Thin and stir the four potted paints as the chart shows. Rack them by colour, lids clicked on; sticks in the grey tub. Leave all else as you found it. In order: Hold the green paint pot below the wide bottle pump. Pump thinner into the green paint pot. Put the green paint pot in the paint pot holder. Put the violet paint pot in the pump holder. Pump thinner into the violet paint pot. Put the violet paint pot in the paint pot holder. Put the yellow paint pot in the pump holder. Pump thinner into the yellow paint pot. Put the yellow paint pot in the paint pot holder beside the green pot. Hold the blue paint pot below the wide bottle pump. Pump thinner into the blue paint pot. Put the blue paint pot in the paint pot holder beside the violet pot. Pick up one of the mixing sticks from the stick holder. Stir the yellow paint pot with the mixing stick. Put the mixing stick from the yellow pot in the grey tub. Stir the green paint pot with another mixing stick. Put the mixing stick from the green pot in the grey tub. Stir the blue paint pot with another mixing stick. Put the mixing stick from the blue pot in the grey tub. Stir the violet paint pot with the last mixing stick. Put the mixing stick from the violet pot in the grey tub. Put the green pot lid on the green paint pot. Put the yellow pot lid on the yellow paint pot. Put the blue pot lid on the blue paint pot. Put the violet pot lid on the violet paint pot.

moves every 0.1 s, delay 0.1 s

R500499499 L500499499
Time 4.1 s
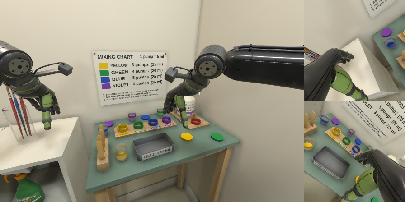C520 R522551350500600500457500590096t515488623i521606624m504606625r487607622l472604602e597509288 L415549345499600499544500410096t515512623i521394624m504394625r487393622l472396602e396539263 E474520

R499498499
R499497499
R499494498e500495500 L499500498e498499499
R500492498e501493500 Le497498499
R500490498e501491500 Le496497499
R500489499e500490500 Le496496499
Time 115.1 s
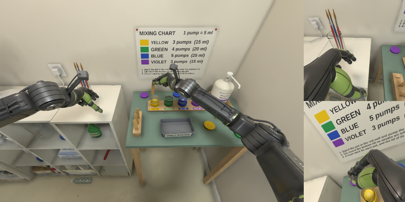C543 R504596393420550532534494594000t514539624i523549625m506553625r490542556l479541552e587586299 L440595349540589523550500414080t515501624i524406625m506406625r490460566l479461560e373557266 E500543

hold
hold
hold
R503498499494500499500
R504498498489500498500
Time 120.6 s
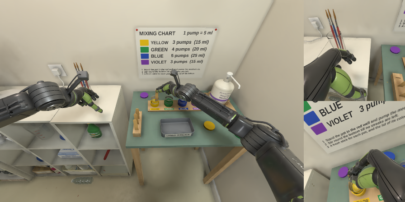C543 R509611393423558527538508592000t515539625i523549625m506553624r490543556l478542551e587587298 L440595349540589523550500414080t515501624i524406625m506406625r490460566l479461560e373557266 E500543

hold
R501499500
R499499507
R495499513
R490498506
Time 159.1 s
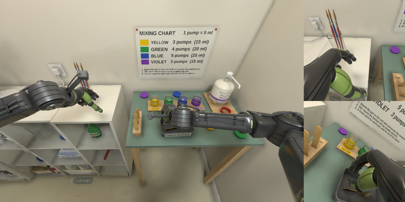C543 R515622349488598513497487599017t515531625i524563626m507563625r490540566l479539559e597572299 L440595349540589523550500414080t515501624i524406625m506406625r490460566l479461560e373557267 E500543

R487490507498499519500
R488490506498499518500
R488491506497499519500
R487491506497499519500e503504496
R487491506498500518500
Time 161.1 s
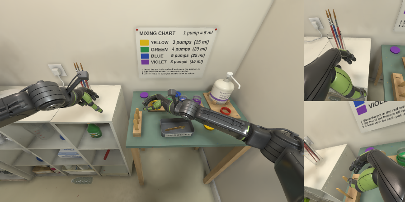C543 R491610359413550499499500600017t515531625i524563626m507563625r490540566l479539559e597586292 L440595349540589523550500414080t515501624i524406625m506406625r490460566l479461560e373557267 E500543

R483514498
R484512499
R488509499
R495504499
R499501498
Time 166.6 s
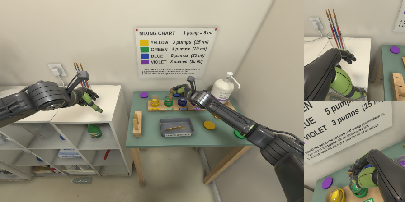C543 R530613395426553541549502587000t515541624i524552626m506554625r490543556l478542551e598588291 L439595349540589523550500414080t515501624i524406625m506406625r490460566l479461560e373557267 E500543

R485499495
R490498485e501505496
R499498481e509502492
R511499490
R516499502
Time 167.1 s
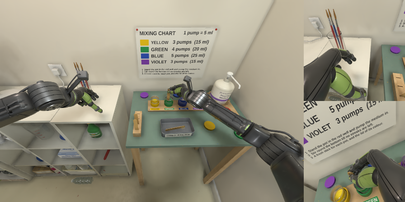C543 R526612392426553541549502587000t515541624i524552626m506554625r490543556l478542551e598589290 L440595349540589523550500414080t515501624i524406625m506406625r490460566l479461560e373557266 E500543

R511499513
R502499516
R491499508
R485499496
R490498485
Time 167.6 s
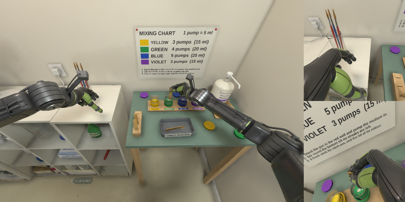C543 R528613397426553541549502587000t515541624i524552626m506554625r490543556l478542551e596587292 L440595349540589523550500414080t515501624i524406625m506406625r490460566l479461560e373557266 E500543

R499498481
R511499490
R516500502
R511499513
R501499516e492491512
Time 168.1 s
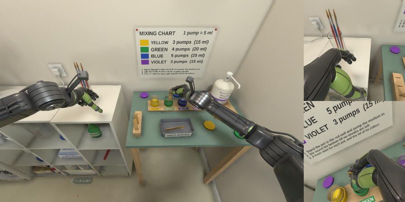C543 R529612393426553541550502587000t515541624i524552626m506554625r490543556l478542551e599589290 L440595349540589523550500414080t515501624i524406625m506406625r490460566l479461560e373557267 E500543

R491499508
R486499495
R490498485
R499497482
R510499490
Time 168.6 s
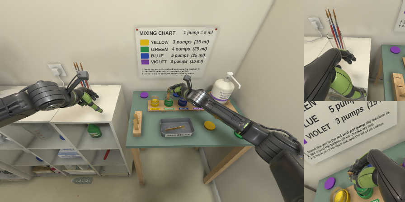C543 R526612394426553541549502587000t515541624i524552626m506554625r490543556l478542551e597589291 L440595349540589523550500414080t515501624i524406625m506406625r490460566l479461560e373557266 E500543

R516499502
R511500513i497491496
R502499517
R491498508
R485499495
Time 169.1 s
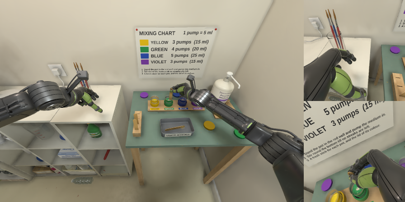C543 R530612397426553541549502587000t515541624i523552626m506554625r490543556l478542551e597587292 L440595349540589523550500414080t515501624i524406625m506406625r490460566l479461560e373557267 E500543

R490499484
R499498481e508503492
R511499490e511496494
R516500502
R511499513
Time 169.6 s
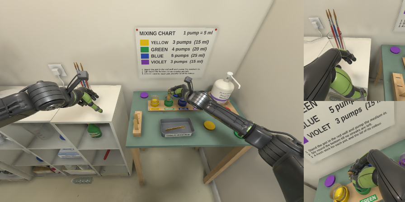C543 R527612392426553541550502587000t515541624i523552625m506554625r490543556l478542551e599589290 L440595349540589523550500414080t515501624i524406625m506406625r490460566l479461560e373557267 E500543

R503498517
R499499512
hold
hold
R501498498
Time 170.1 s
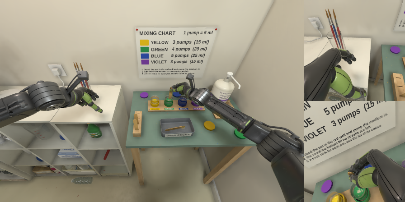C543 R530613398426553541549502587000t515541624i523552625m506554624r490543556l478542551e597587292 L440595349540589523550500414080t515501624i524406625m506406625r490460566l479461560e373557266 E500543

hold
hold
R492499495
R486499491
R490499485
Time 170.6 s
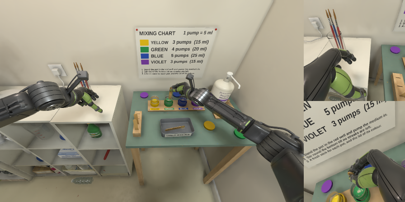C543 R529612397426553541549502587000t515541624i523552625m506554624r490543556l478542551e596587292 L440595349540589523550500414080t515501624i524406625m506406625r490460566l479461560e373557266 E500543

R499498482
R510499490
R516499502
R511499512t502513495i498492497m500494497
R501499516
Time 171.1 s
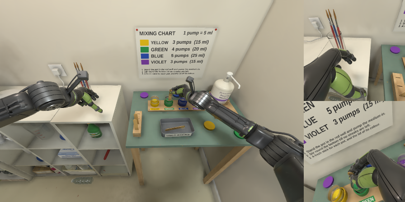C543 R529612393426553541550502587000t515541624i523552625m506554624r490543556l478542551e599589290 L440595349540589523550500414080t515501624i524406625m506406625r490460566l479461560e373557267 E500543

R490499508e490497509
R485499496
R490498485
R499498481
R511499490
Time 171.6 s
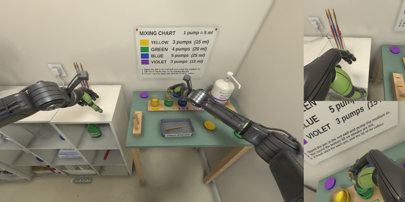C543 R526612394426553541549502587000t515541624i523552626m507554625r490543556l478542551e596589292 L440595349540589523550500414080t515501624i524406625m506406625r490460566l479461560e373557266 E500543

R517499502
R511499513
R501499517
R491498508
R486499495
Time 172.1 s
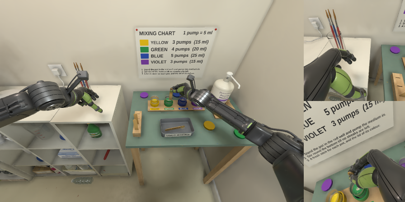C543 R530612397426553541549502587000t515541624i523552626m507554625r490543556l478542551e597587292 L440595349540589523550500414080t515501624i524406625m506406625r490460566l479461560e373557267 E500543

R490499484e502504496
R499498481
R511499490
R516499503
R511499513
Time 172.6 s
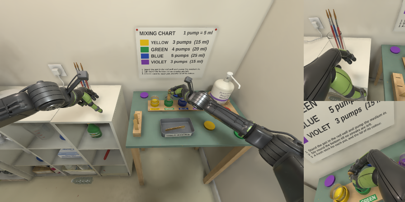C543 R527612392426553541550502587000t515541624i523552626m507554625r490543556l478542551e599589290 L440595349540589523550500414080t515501624i524406625m506406625r490460566l479461560e373557267 E500543

R501499516
R491499508
R485499496
R490498485
R499498481
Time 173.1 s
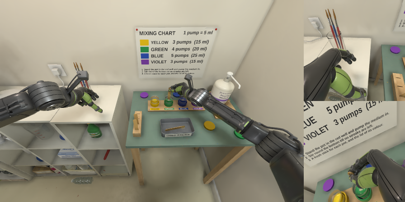C543 R527613396426553541549502587000t515541624i523552626m507554625r490543556l478542551e596588292 L440595349540589523550500414080t515501624i524406625m506406625r490460566l479461560e373557266 E500543

R511499490
R516499502
R511499513
R502500516e492491511
R491499508
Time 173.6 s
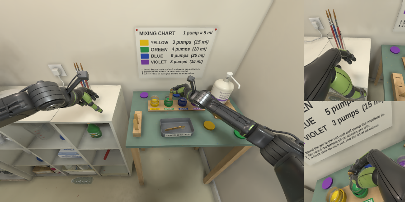C543 R530612395426553541550502587000t515541624i523552626m507554625r490543556l478542551e598588291 L440595349540589523550500414080t515501624i524406625m506406625r490460566l479461560e373557267 E500543

R485498495
R490498485
R499498481
R511499490
R516499503
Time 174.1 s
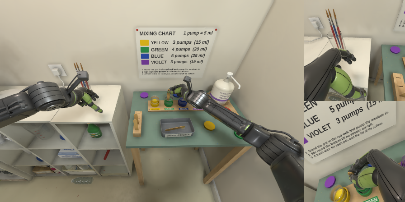C543 R526613392426553541549502587000t515541624i523552626m507554625r490543556l478542551e598589290 L440595349540589523550500414080t515501624i524406625m506406625r490460566l479461560e373557266 E500543

R511500513
R502500516
R491498508
R485498495
R490498485e502504497
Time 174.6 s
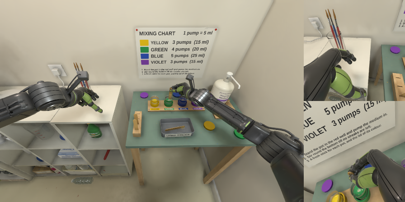C543 R528613397426553541549502587000t515541624i523552626m507554625r490543556l478542551e596588292 L440595349540589523550500414080t515501624i524406625m506406625r490460566l479461560e373557266 E500543

R499499481
R511499490
R516499503
R511499514
R503499517
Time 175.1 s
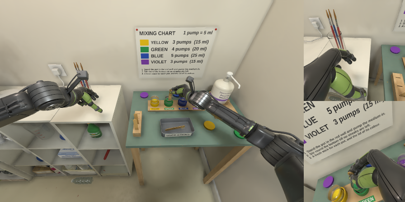C543 R529612393426553541550502587000t515541624i523552626m507554625r490543556l478542551e599588290 L440594349540589523550500414080t515501624i524406625m506406625r490460566l479461560e373557267 E500543

R499499511
hold
hold
R501498498
hold
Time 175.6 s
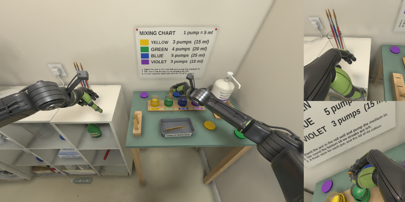C543 R530612398426553541549502587000t515541624i523552626m507554625r490543556l478542551e597587292 L440595349540589523550500414080t515501624i524406625m506406625r490460566l479461560e373557266 E500543

hold
R492499496
R486499491
R489499484t501512496i499493497
R499499482
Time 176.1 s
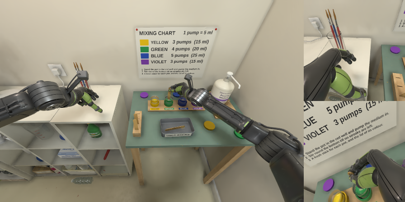C543 R527612396426553541549502587000t515541624i523552626m507554625r490543556l478542551e596588292 L440595349540589523550500414080t515501624i524406625m506406625r490460566l479461560e373557266 E500543

R510499490
R516499502e508492499
R511499513
R502499516
R491499508
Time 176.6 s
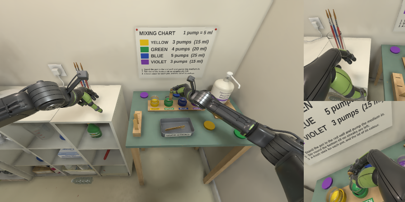C543 R530612394426553541550502587000t515541624i524552625m507554625r490543556l478542551e599587291 L440594349540589523550500414080t515501624i524406625m506406625r490460566l479461560e373557267 E500543

R485498496
R490498485
R499498481
R511499490
R516499502
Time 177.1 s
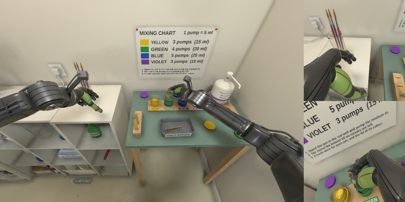C543 R526612392426553541549502587000t515541624i524552625m507554625r490543556l478542551e598589290 L440594349540589523550500414080t515501624i524406625m506406625r490460566l479461560e373557266 E500543

R511500513
R501499516
R491498508e490496509
R485499495
R490498485
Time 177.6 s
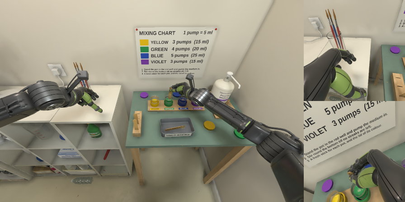C543 R528613397426553541549502587000t515541624i524552625m507554625r490543556l478542551e596587292 L440595349540589523550500414080t515501624i524406625m506406625r490460566l479461560e373557266 E500543

R499499481
R511499490t502512496m498493497
R516499502
R511499513
R502499517
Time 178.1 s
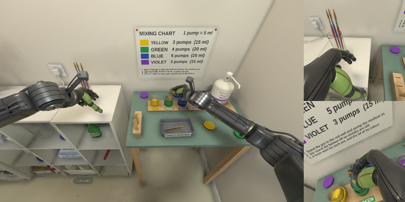C543 R529612393426553541550502587000t515541624i524552625m506554625r490543556l478542551e599589290 L440595349540589523550500414080t515501624i524406625m506406625r490460566l479461560e373557267 E500543

R491498508
R485499495
R490499485e501504497
R499498481
R511499490
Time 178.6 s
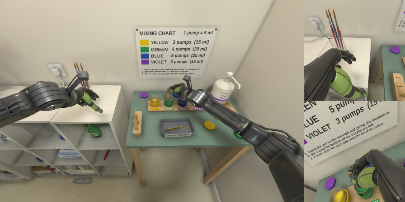C543 R526613394426553541549502587000t515541624i524552625m505553625r490543556l478542551e596589291 L440595349540589523550500414080t515501624i524406625m506406625r490460566l479461560e373557266 E500543

R516499503
R511499513
R502499516
R491499508
R485499495
